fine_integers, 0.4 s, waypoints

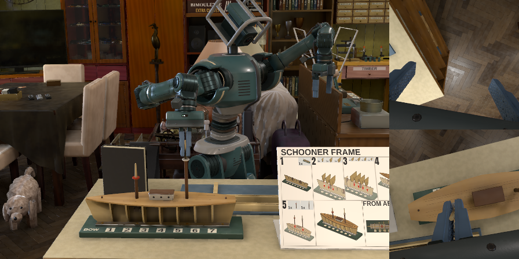R 363 -705 250, 24 -30 -92, -80 -61 -1, 4. L 405 101 318, 0 0 -100, 0 100 0, 110. Base. Camera 1262 -1717 667, -63 74 -25, 76 65 -2
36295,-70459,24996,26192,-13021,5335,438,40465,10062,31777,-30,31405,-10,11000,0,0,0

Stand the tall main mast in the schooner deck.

36295,-70459,24396,26204,-13020,5300,0,40480,10061,31738,-28,31407,-7,11000,-31,-7,6
